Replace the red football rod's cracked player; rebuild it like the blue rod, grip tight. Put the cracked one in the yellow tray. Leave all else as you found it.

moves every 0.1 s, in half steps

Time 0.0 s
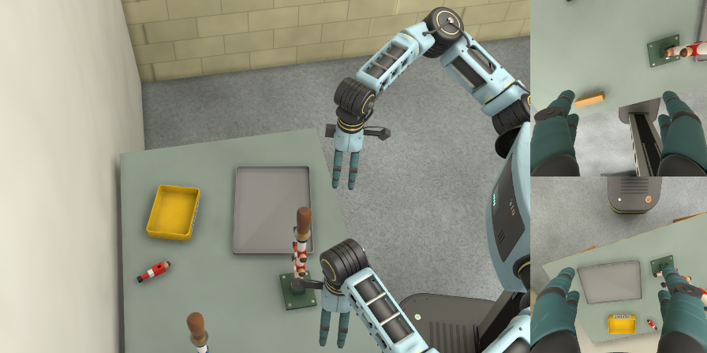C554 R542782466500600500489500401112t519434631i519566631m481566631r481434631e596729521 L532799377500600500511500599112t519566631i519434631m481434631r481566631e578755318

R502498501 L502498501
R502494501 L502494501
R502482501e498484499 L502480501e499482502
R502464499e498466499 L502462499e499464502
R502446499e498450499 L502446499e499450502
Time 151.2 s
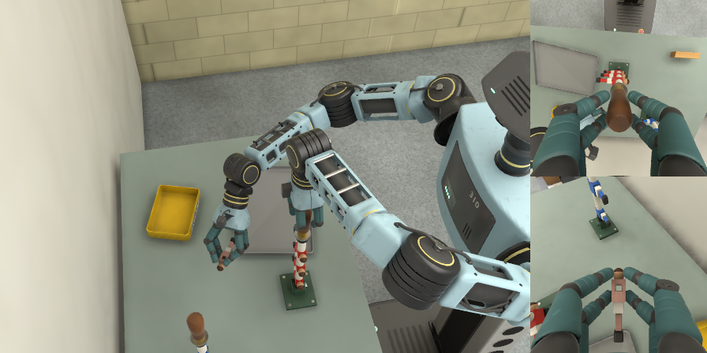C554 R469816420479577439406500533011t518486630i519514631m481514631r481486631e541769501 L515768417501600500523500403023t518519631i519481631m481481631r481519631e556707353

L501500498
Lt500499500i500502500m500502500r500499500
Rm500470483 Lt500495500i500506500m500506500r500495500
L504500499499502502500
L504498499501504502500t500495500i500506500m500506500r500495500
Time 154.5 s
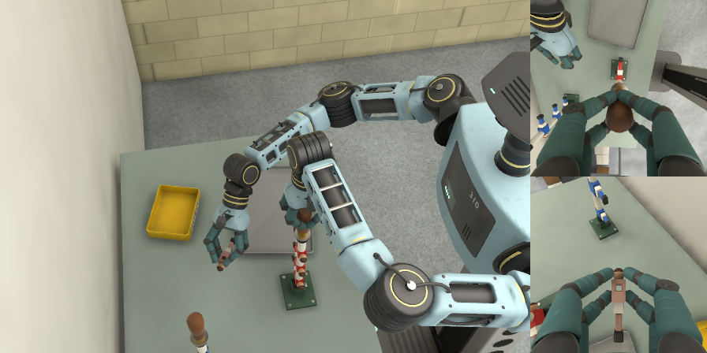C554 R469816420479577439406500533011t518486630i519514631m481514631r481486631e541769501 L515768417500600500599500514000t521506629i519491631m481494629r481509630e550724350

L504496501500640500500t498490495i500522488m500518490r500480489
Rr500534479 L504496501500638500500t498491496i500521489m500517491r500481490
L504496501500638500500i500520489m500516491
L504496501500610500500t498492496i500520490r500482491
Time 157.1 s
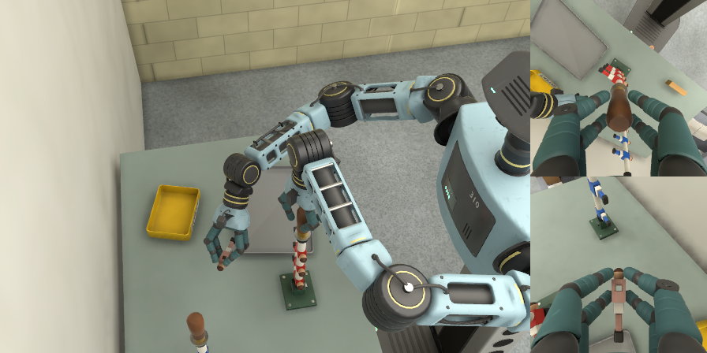C554 R469816420479577439406500533011t518486630i519514631m481514631r481486631e541769501 L515768418500600500572500430023t519520631i519481631m481481631r481520631e550726350

L503500497500386500500r500499500
L501498498500370500500
L502498499500364500500
Rm500466480 L504498499500364500500m500501500
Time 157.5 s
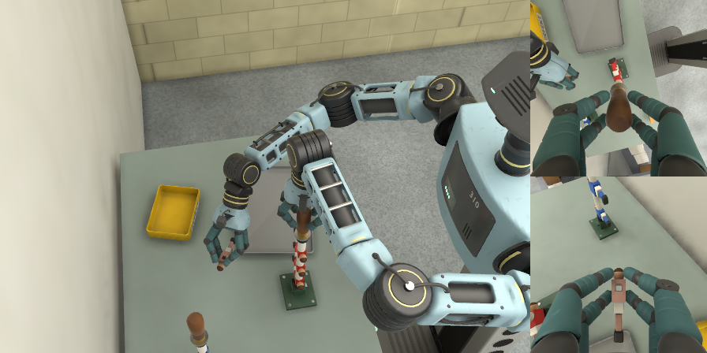C554 R469816420479577439406500533011t518486630i519514631m481514631r481486631e541769501 L515768417500600500600500493022t518519631i519481631m481480631r481519631e550725350

L504498499500364500500
Rr500535477 L503498497501362502500
Rm500466479 L503498497501362502500
L503500497501362502500e504484499
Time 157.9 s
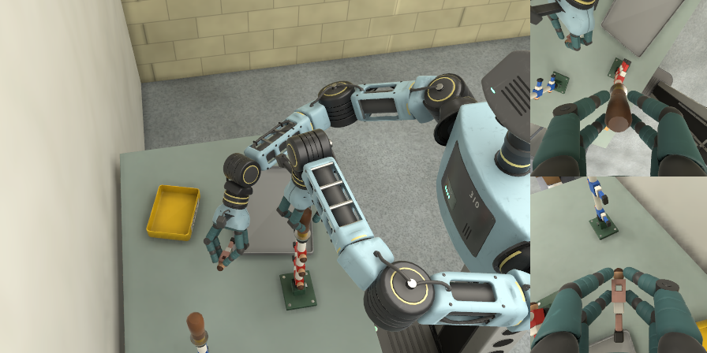C554 R469816420479577439406500533011t518486630i519514631m481514631r481486631e541769501 L515768417500600500574500567022t518519631i519481631m481481631r481519631e551723350

L503500497500362500500
L502498499500362500500
L502498499500362500500
Rr500536477 L504498499500362500500
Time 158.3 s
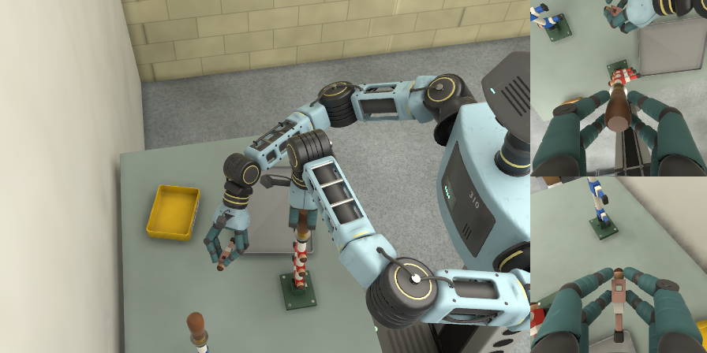C554 R469816420479577439406500533011t518486630i519514631m481514631r481486631e541769501 L515768417500600500513500599022t518519631i519481631m481481631r481519631e551721350

L503500497500362500500
L503498497500362500500
L501498498501364502500
L503498497500364500500
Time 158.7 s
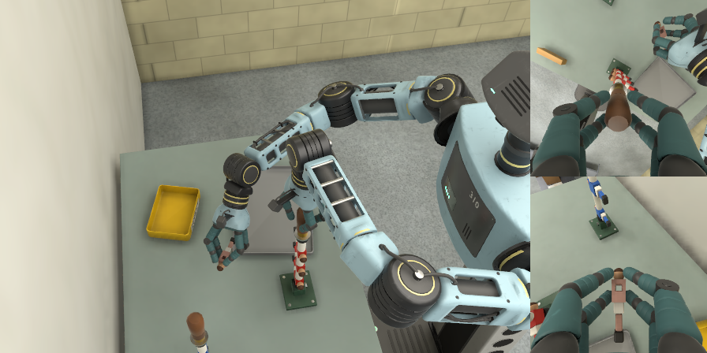C554 R469816420479577439406500533011t518486630i519514631m481514631r481486631e541769501 L515768417500600500430500571022t518519631i519481631m481481631r481519631e552718350

L504500499500362500500
L504498499500362500500
Rm500465478 L504498499500362500500
L502498499500362500500e507478504
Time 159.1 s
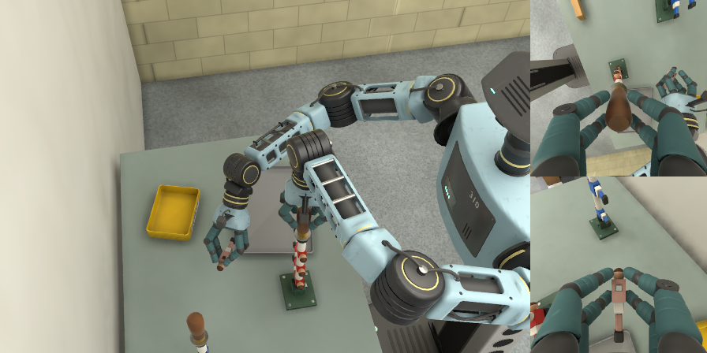C554 R469816420479577439406500533011t518486630i519514631m481514631r481486631e541769501 L515768417500600500400500499022t518519631i519481631m481481631r481519631e553716351

L501498498500362500500
L501500498500362500500
L503500497500364500500
L504500499500364500500
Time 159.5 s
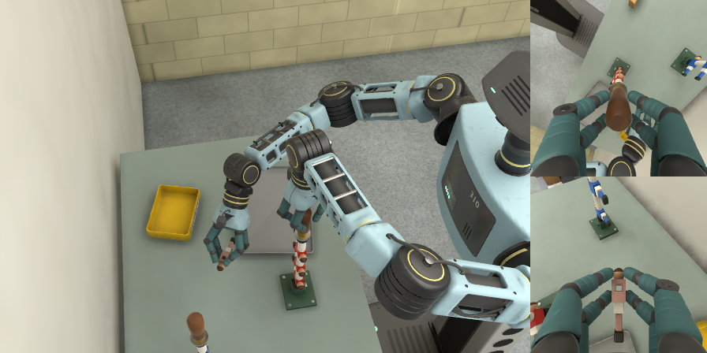C554 R469816420479577439406500533011t518486630i519514631m481514631r481486631e541769501 L515768417500600500431500427022t518519631i519481631m481481631r481519631e554712351

L504498499500362500500
L504498499500362500500
L503498497501372502500
L503498497501412502500
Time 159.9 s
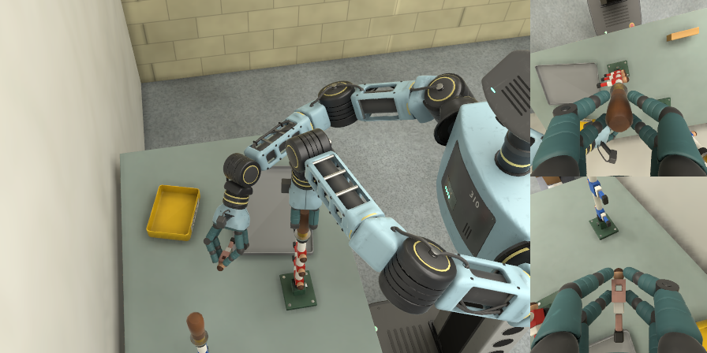C554 R469816420479577439406500533011t518486630i519514631m481514631r481486631e541769501 L515768417500600500504500400022t518519631i519481631m481481631r481519631e556708352

L503498497500454500500
hold
hold
hold
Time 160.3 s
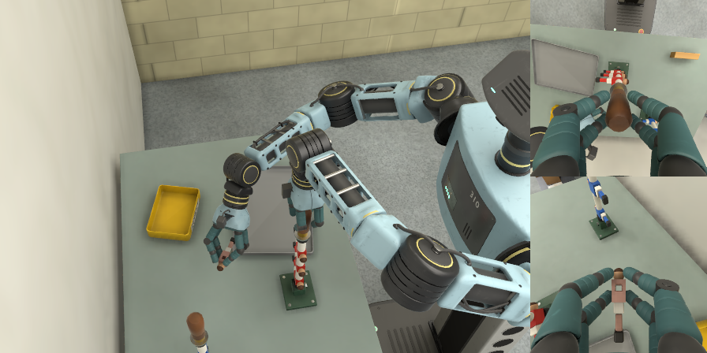C554 R469816420479577439406500533011t518486630i519514631m481514631r481486631e541768501 L515768417500600500524500403022t518519631i519481631m481481631r481519631e556707353

Rm500464477
hold
hold
L502500499
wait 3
Lt500494500i500505500m500506500r500495500
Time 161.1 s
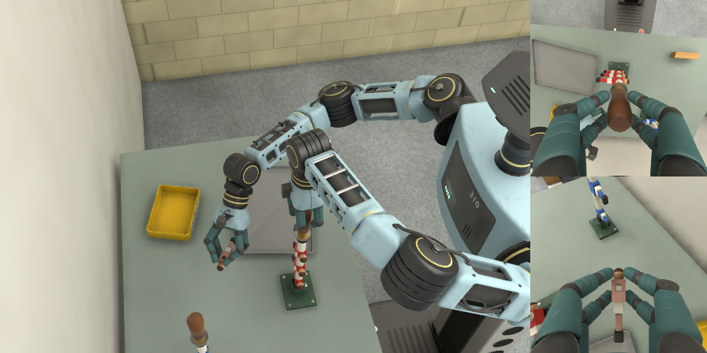C554 R469816420479577439406500533011t518486630i519514631m481514631r481486631e541768501 L515768418500600500524500403022t518519631i519481631m481481631r481519631e556707353

L503500497501502502500
L503500497501506502500t500494500i500506500m500506500r500495500
L501498498500512500500t500494500i500506500m500506500r500495500
L502498499500526500500t500500499i500505500r500495500
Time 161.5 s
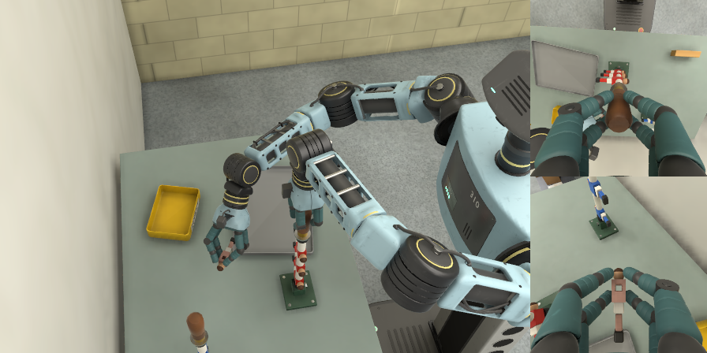C554 R469816420479577439406500533011t518486630i519514631m481514631r481486631e541768501 L515768417500600500521500402011t519513632i519486632m481487632r481514631e556707352

L502498499500546500500t500493497i500510496m500510496r500491496
L502500499500578500500t500483491i500525486m500525486r500476487
L503500497500608500500t500479489i500529482m500528482r500471482
L503498497500628500500t499485493i500521489m500520489r500479489
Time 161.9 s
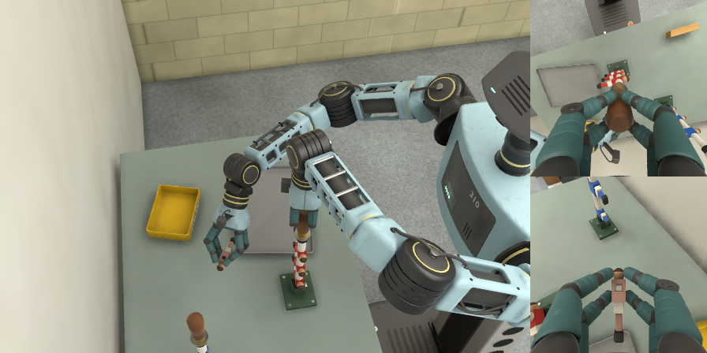C554 R469816420479577439406500533011t518486630i519514631m481514631r481486631e541769501 L515768418500600500482500402003t520509630i519490630m481494629r481508629e555710352

L503496497500636500500t499485492i500523486m500521487r500480488
L503496497500640500500t498484491i500526484m500523485r500477486
L503496497500640500500t498482490i500529482m500525483r500475484
L501496498501640502500t498482490i500529481m500526482
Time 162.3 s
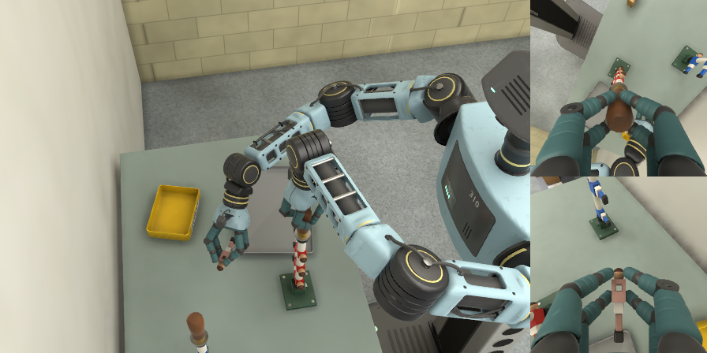C554 R469816420479577439406500533011t518486630i519514631m481514631r481486631e541768501 L515768418500600500416500445003t520509629i519490630m481494629r481507629e553714351

L501496498501638502500t498481490i500530481r500474483
L501496498501640502500
L501496498500640500500
L499496498500640500500
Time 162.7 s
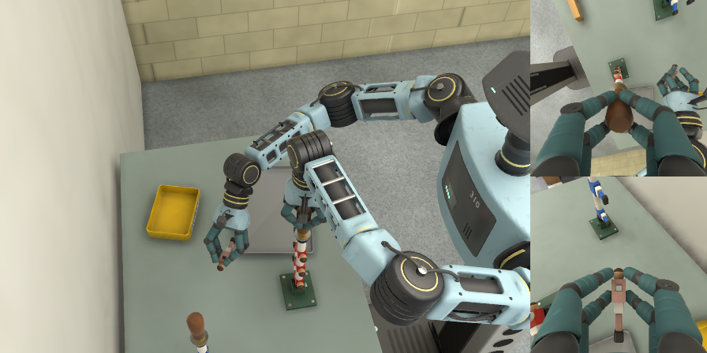C554 R469816420479577439406500533011t518486630i519514631m481514631r481486631e541768501 L516768418500600500401500513002t520508629i519490630m481494629r481507629e552717350

L499496498500638500500
L499496498501638502500t498483491i500529482m500525483r500476484
L499496498502640501500
L499496498502640501500
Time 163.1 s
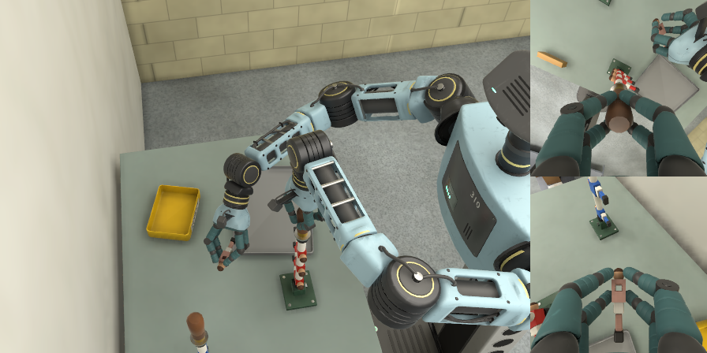C554 R469816420479577439406500533011t518486630i519514631m481514631r481486631e541769501 L516768417500600500441501581002t520508629i519490630m481494629r481507629e551720350

L500496500500640500500
L500496500500640500500i500528483m500524484r500477485
L500494500500640500500
L500496500502638499500
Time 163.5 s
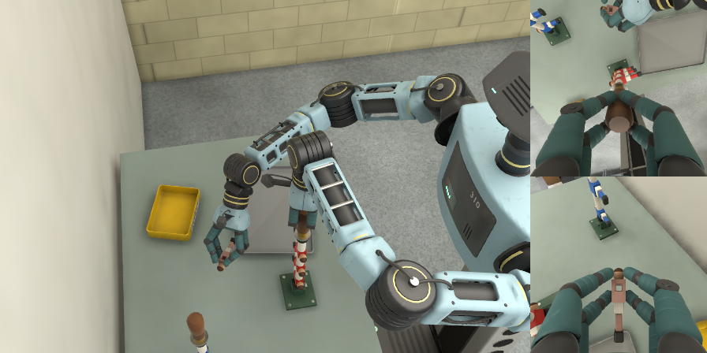C554 R469816420479577439406500533011t518486630i519514631m481514631r481486631e541769501 L516768417500600499529501596002t520508629i519490630m481494629r481507629e551722350

L501496502502638499500
L501494502500640500500
L501494502500640500500
L502494501500640500500
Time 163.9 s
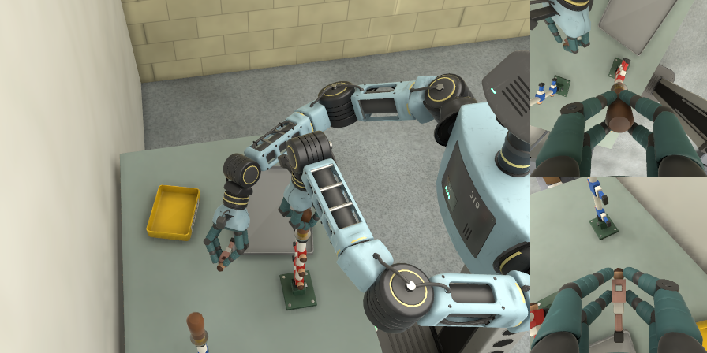C554 R469816420479577439406500533011t518486630i519514631m481514631r481486631e541769501 L515768417500600500584500554002t520508629i519490630m481494629r481507629e550725350

L502494501500640500500
L502494501500640500500
L504494501500640500500
L504494501500640500500
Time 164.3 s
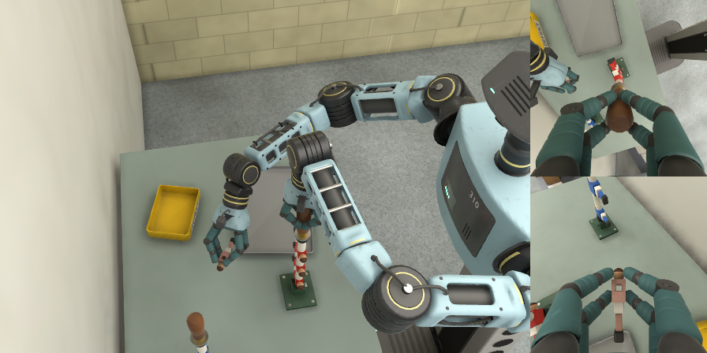C554 R469816420479577439406500533011t518486630i519514631m481514631r481486631e541768501 L515768417500600500594500466003t520509629i519490630m481494629r481507629e550726350

L504494501500632500500
L504494501500594500500
L504494501500550500500
hold
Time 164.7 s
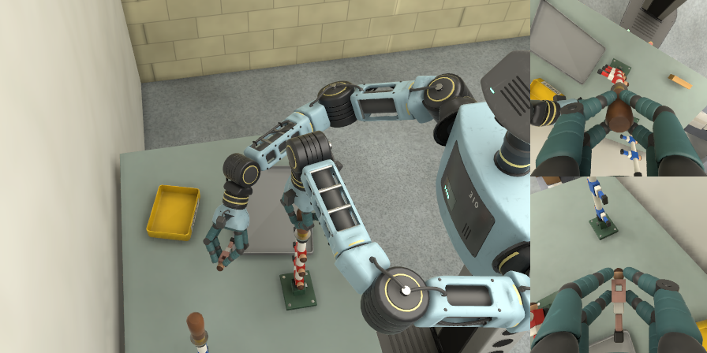C554 R469816420479577439406500533011t518486630i519514631m481514631r481486631e541768502 L515768417500600500558500419003t520509629i519490630m481494629r481507629e550727350

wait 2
Lt498484492i500527484m500523485r500477486
Lt499486493i500524486m500520487r500480488
L504496499500498500500t499495497i500512494m500508495r500492495
L504496499500494500500t499506501i500497500m500493501r500506501
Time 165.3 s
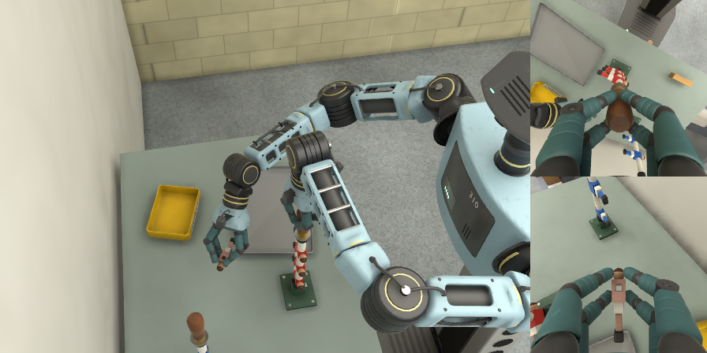C554 R469816420479577439406500533011t518486630i519514631m481514631r481486631e541768502 L515768417500600500557500418004t520510630i519489630m481493629r481508629e550727350

L506496498500488500500t499510502i500491501m500487502r500511502
L506496498500476500500t499510502i500490501m500486502r500512502
L506498498500456500500t498508501i500491501m500487502r500512502
L503500497500430500500t499503500i500497500m500495501r500507501
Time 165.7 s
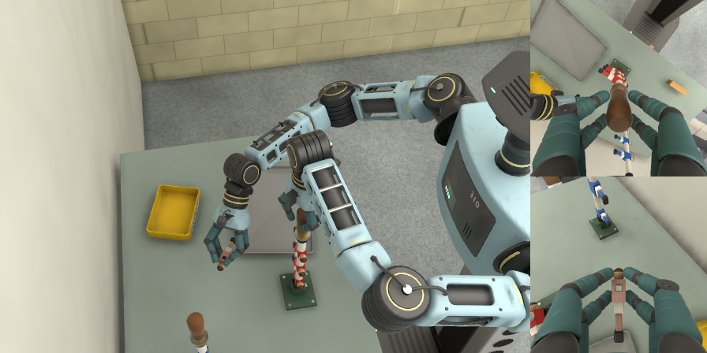C554 R469816420479577439406500533011t518486630i519514631m481514631r481486631e541768501 L515768417500600500570500429025t519521631i519480631m481479631r481520631e550727350

L501500498500400500500t499500500m500499500r500501501e502486501
L501500498500378500500t500498500i500501500m500502500r500498500
L502498499500368500500i500501500
L504498499500364500500
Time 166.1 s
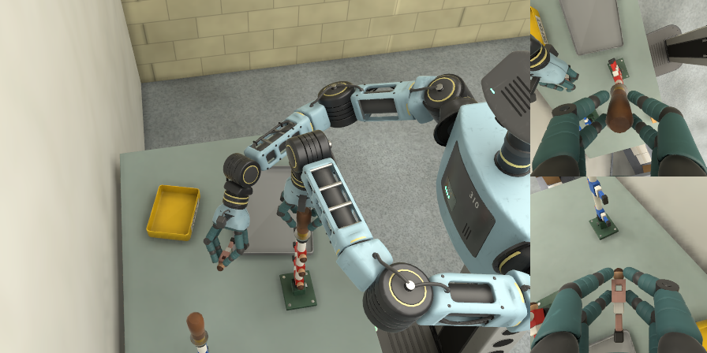C554 R469816420479577439406500533011t518486630i519514631m481514631r481486631e541769501 L515768417500600500600500490023t519519631i519480631m481480631r481520631e550725350

L504498499500362500500
L503500497500362500500
L503500497500362500500
L503498497500362500500
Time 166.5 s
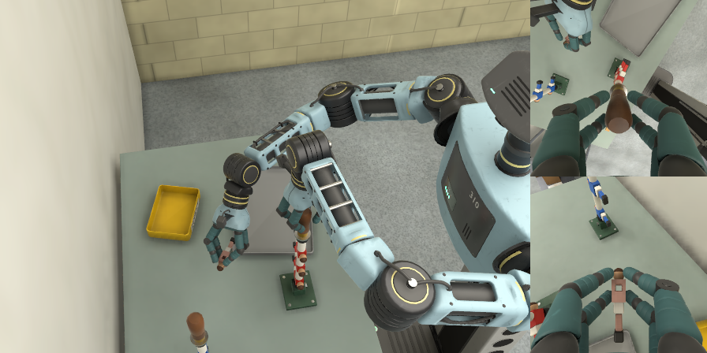C554 R469816420479577439406500533011t518486630i519514631m481514631r481486631e541769501 L515768417501600500576500565022t519519631i519481631m481481631r481519631e551723350

L503498497500362500500
L504498499500362500500
L504498499500362500500
L502498499500362500500
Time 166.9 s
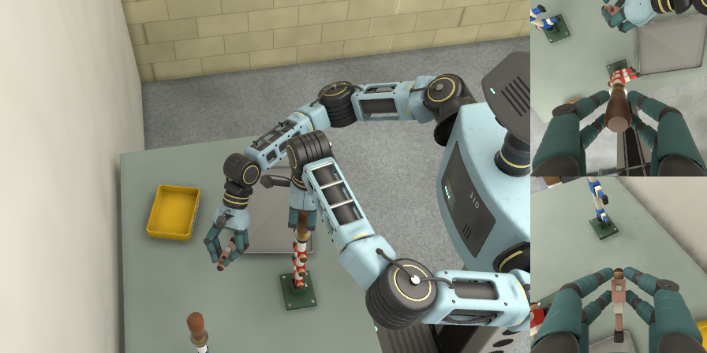C554 R469816420479577439406500533011t518486630i519514631m481514631r481486631e541769501 L515768417501600500516500599022t519519631i519481631m481481631r481519631e551721350

L501498498498362501500
L501500498498362501500
L504500499500362500500
L504498499501364502500
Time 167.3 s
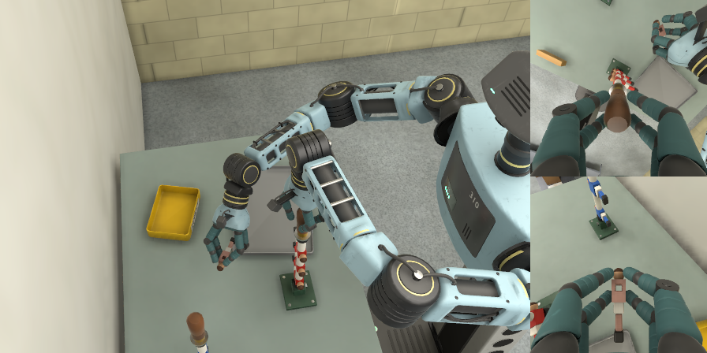C554 R469816420479577439406500533011t518486630i519514631m481514631r481486631e541769501 L515768418500600500432500573022t519519631i519481631m481481631r481519631e552719350

L503498497500362500500
L503498497500362500500
L501498498500362500500
L504500499500362500500
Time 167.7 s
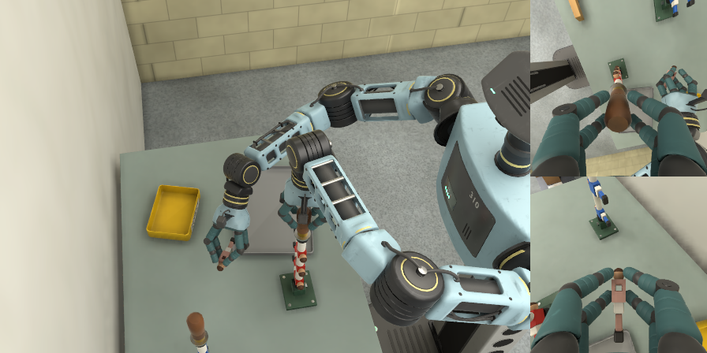C554 R469816420479577439406500533011t518486630i519514631m481514631r481486631e541769501 L515768417500600500400500501022t519519631i519481631m481481631r481519631e552717350

L504498499500362500500
L504498499500362500500
L503498497500362500500e508476506
L501500498500362500500
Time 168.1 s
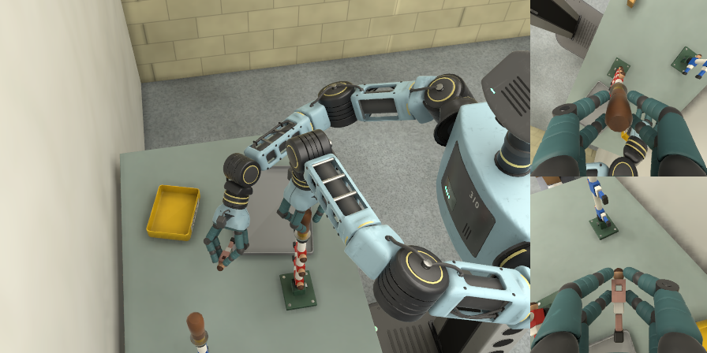C554 R469816420479577439406500533011t518486630i519514631m481514631r481486631e541769501 L515768417500600500430500429022t519519631i519481631m481481631r481519631e554713351

L502498499500364500500
L502498499500364500500
L504498499500362500500
L503498497501386502500
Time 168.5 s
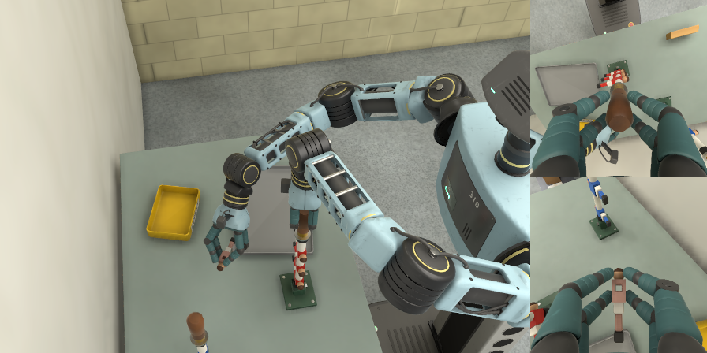C554 R469816420479577439406500533011t518486630i519514631m481514631r481486631e541769501 L515768418500600500502499400022t519519631i519481631m481481631r481519631e555709352

L503498497501428502500
hold
hold
hold
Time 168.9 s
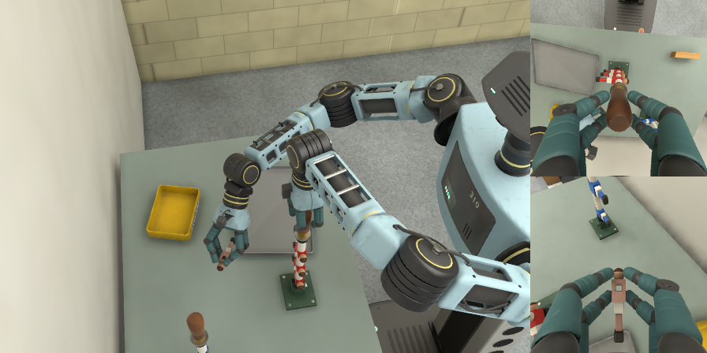C554 R469816420479577439406500533011t518486630i519514631m481514631r481486631e541769501 L515768417500600500524500403022t519519631i519481631m481481631r481519631e556708353

hold
L504500499502502499500t500494500i500505500m500506500r500495500
L504500499502504499500
L504500499500506500500t500494500i500505500r500495500
L501498498500512500500t500499500i500505500m500506500r500495500
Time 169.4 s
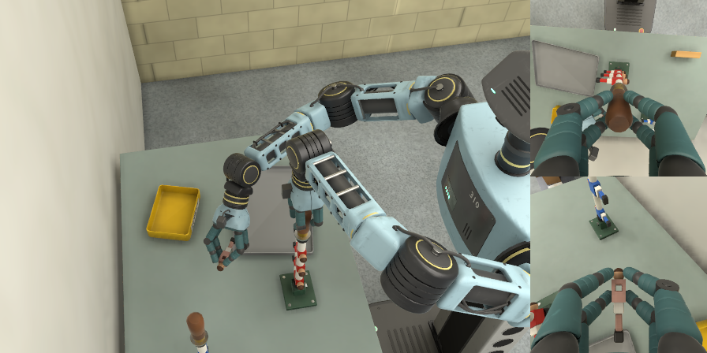C554 R469816420479577439406500533011t518486630i519514631m481514631r481486631e541769501 L515768417500600500522500402012t519514632i519485631m481486631r481515631e556708352

L502498499500526500500i500505500r500495500
L502500499500546500500t500494497i500507497m500508497r500493497
L503500497500578500500t500483492i500521489m500521489r500479489
L503500497500608500500t500478489i500528483m500527483r500472483
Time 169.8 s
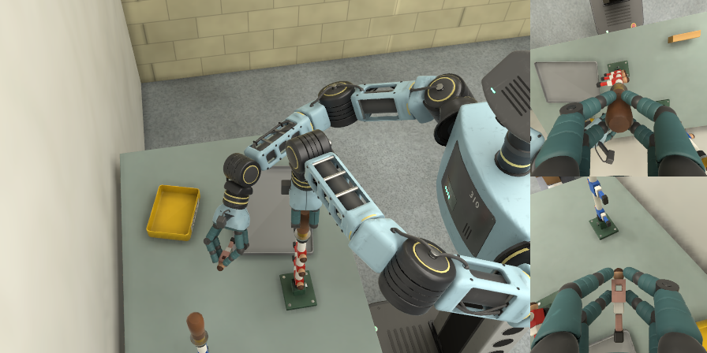C554 R469816420479577439406500533011t518486630i519514631m481514631r481486631e541769501 L515768417500600500490500400004t519510630i519490630m481491630r481510630e555709352

L503498497500628500500r500473484
L504496499500638500500t499481489i500529481m500528481r500472482
L503496497501640502500t498480489i500532479m500529480r500472481
L503496497501640502500t498480488i500532478m500529479r500472480
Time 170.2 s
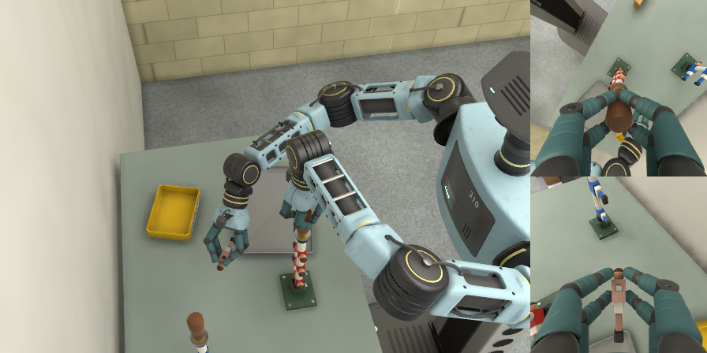C554 R469816421479577439406500533011t518486630i519514631m481514631r481486631e541769501 L515769418500600500422500437002t521508629i519490630m481494629r481506628e554713351

L503496497501640502500i500531479m500528480r500473481
L501494498500640500500t498481489i500530480m500527481r500474482
L501494498500640500500t498482490i500530481m500526482r500474483
L501494498500638500500
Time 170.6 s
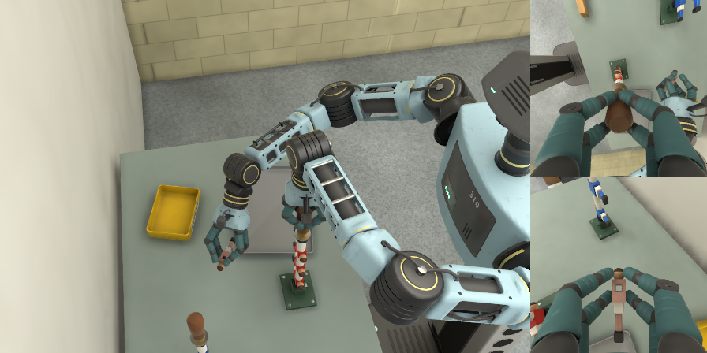C554 R469816420479577439406500533011t518486630i519514631m481514631r481486631e541769501 L516769418501600500401501514002t521508629i519490630m481494629r481506628e552717351

L501494498501638502500i500529481r500475483
L499494498501640502500
L499494498502640501500i500529482r500475484
L499494498502640499500m500525483
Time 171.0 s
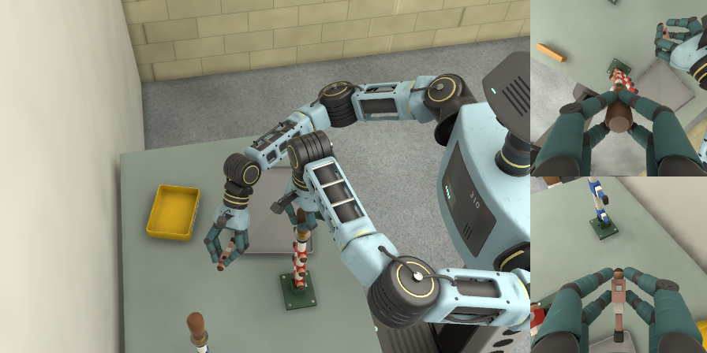C554 R469816420479577439406500533011t518486630i519514631m481514631r481486631e541769501 L516769417500600500442500581002t521508629i519490630m481494629r481506628e552720350

L499494498500640500500
L500494500501640502500
L500494500502640501500
L500494500502640499500
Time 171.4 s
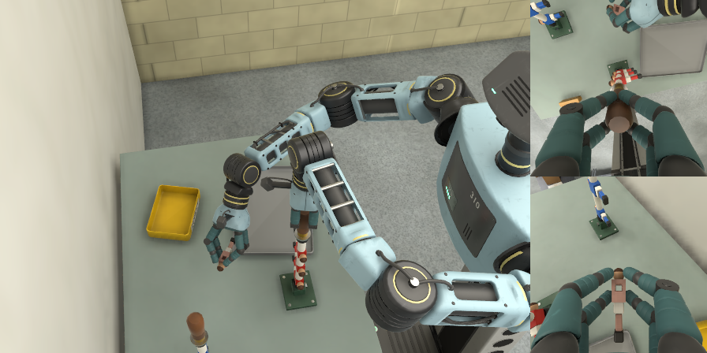C554 R469816420479577439406500533011t518486630i519514631m481514631r481486631e541769501 L516769417500600500520500598002t521508629i519490630m481494629r481506628e551722350

L500494500500640500500
L501494502500640500500
L501494502500640500500
L501494502500640500500
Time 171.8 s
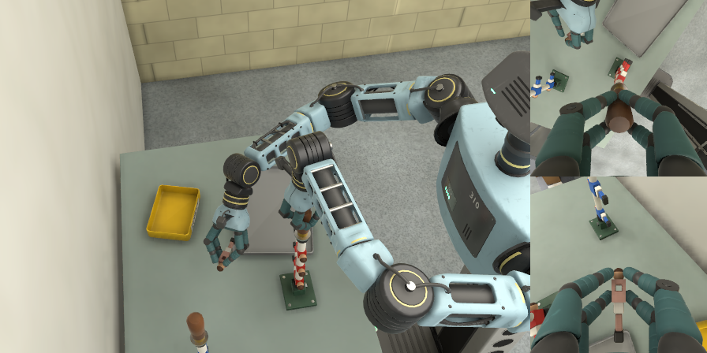C554 R469816420479577439406500533011t518486630i519514631m481514631r481486631e541769501 L515769417500600500585500553002t521508629i519490630m481494629r481507629e550724350

L502494501500638500500
L502494501500638500500
L502494501500640500500
L504494501500640500500t498484491i500528483r500476484
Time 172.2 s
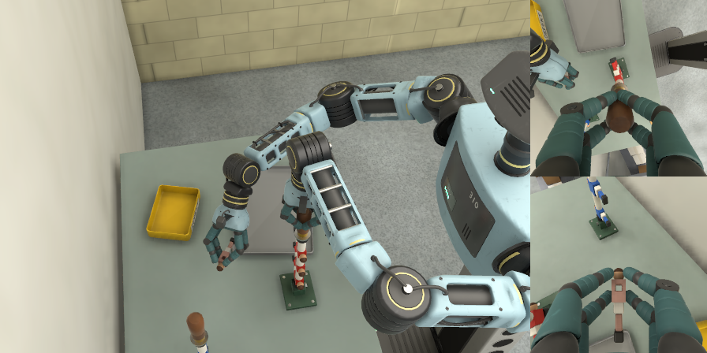C554 R469816420479577439406500533011t518486630i519514631m481514631r481486631e541769501 L515769417500600500597500475000t521505628i519491629m481494629r481507629e550726350

L504494501500640500500t497487493i500526484m500523485r500477485
L504494501500632500500t497488493i500525485m500522486r500478486
L506494500500596500500i500524486r500479487
Lt497489494m500521487
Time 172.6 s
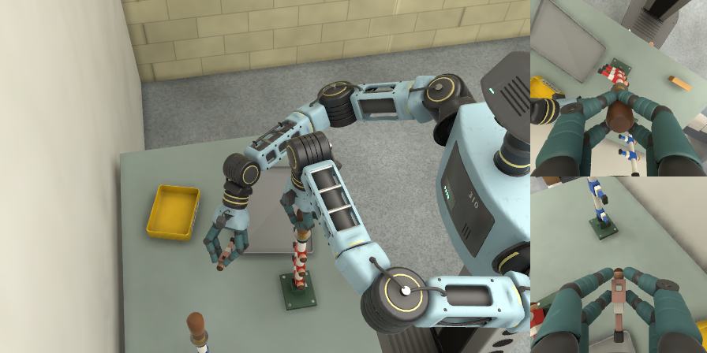C554 R469816420479577439406500533011t518486630i519514631m481514631r481486631e541769502 L515769417500600500559500419000t521505628i519491629m481494629r481507629e550727350

L506494498i500523486
Li500523487m500520487r500480488
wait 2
L506494498500498500500t499491496i500520489m500517490r500483490
L506496498500496500500t499500499i500509495m500506496r500494496
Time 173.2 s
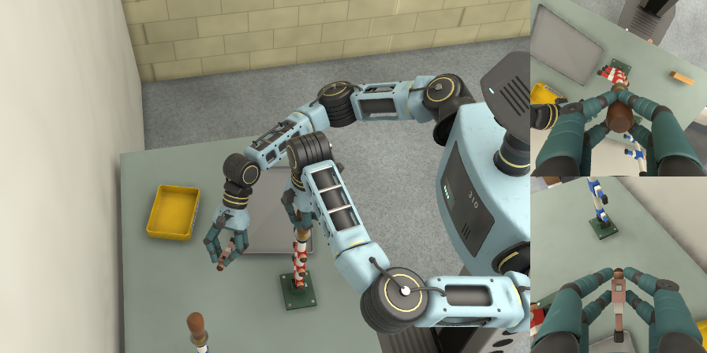C554 R469816420479577439406500533011t518486630i519514631m481514631r481486631e541769502 L515769417500600500555500417000t521505628i519491630m481494629r481507629e550727350

L506496498500490500500t499510502i500495500m500492501r500507501
L506496498500482500500t498513502i500491501m500487502r500511502
L506496498500464500500t498514503i500490502m500486502r500513503
L506498498500444500500t498511503i500492502m500490502r500512503
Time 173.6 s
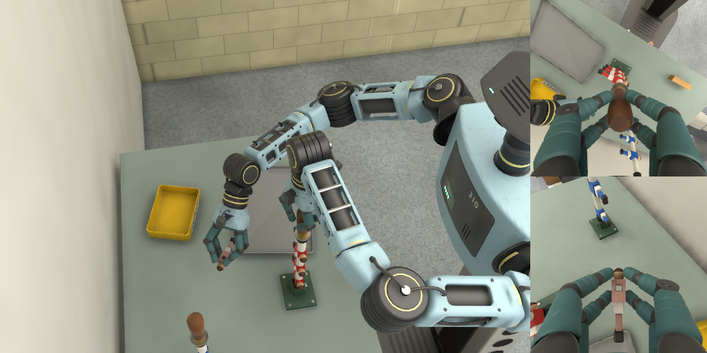C554 R469816420479577439406500533011t518486630i519514631m481514631r481486631e541769502 L515768417500600500563500422017t520517630i519484630m481484630r481516630e550727350

L503500497500414500500t498504501i500497501m500496501r500507501
L501500498500388500500t499499500m500500501r500501500e502490499
L501500498500370500500m500501500r500498500
L501498498500364500500
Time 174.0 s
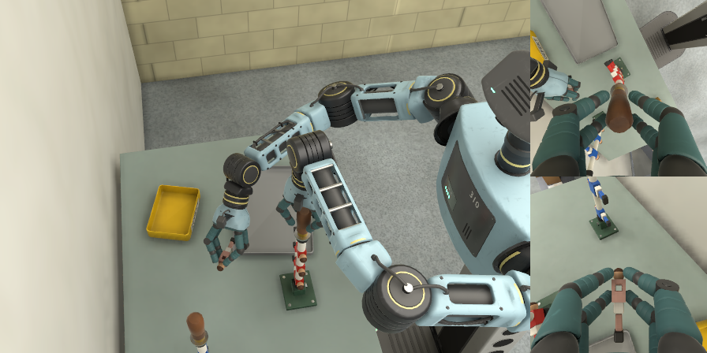C554 R469816420479577439406500533011t518486630i519514631m481514631r481486631e541769501 L515768417500600500595500470024t518520631i519480631m481480631r481521631e550726350

L503498497500362500500r500498500
L504498499500362500500
L504498499500362500500
L504498499501362502500
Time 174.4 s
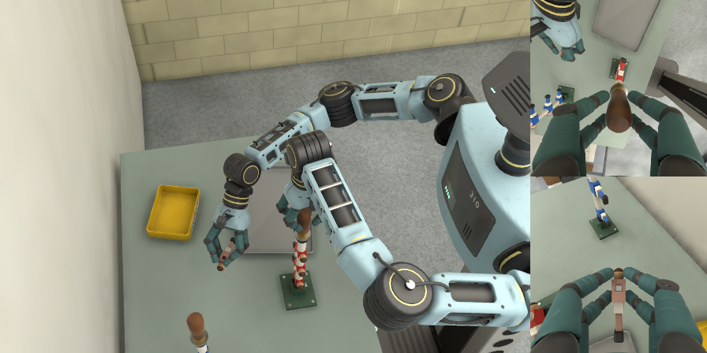C554 R469816420479577439406500533011t518486630i519514631m481514631r481486631e541769501 L515768417500600500588500548023t518520631i519480631m481481631r481519631e550724350

L503500497501362502500
L503500497501362502500
L503498497500362500500
L502498499502362499500e503484503
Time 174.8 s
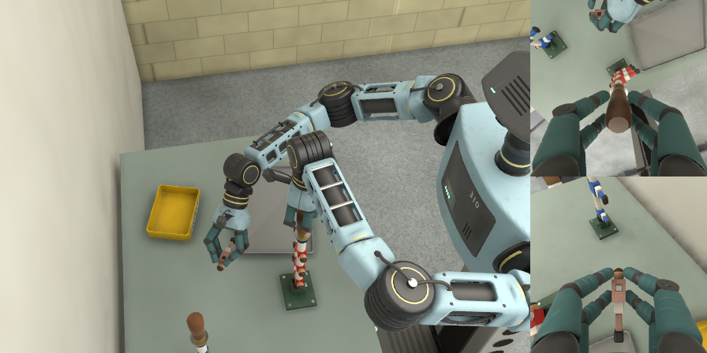C554 R469816420479577439406500533011t518486630i519514631m481514631r481486631e541769501 L515768417500600500526500597023t518520631i519480631m481481631r481519631e551723350

L502498499500362500500
L502498499500362500500
L503498497500362500500
L504498499500362500500
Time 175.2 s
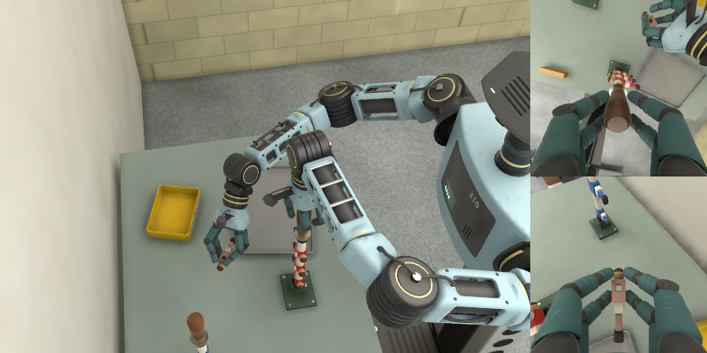C554 R469816420479577439406500533011t518486630i519514631m481514631r481486631e541769501 L515768417500600500448500586023t518520631i519480631m481481631r481519631e551720350

L503498497500362500500
L503498497500362500500
L504500499500362500500
L502500499500362500500
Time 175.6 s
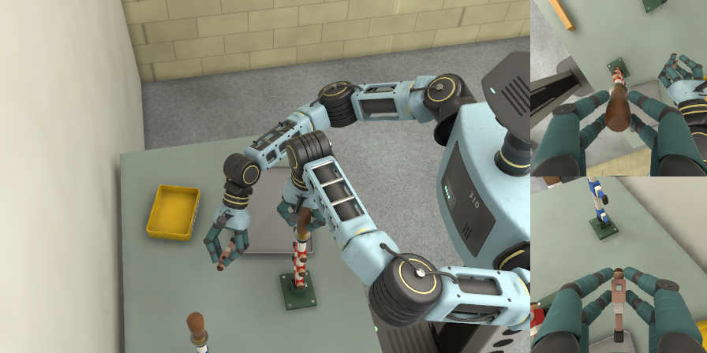C554 R469816420479577439406500533011t518486630i519514631m481514631r481486631e541769501 L515768417500600500402500522023t518520631i519480631m481481631r481519631e552717350

L504500499500362500500
L504498499500362500500
L503498497500362500500
L503498497500362500500
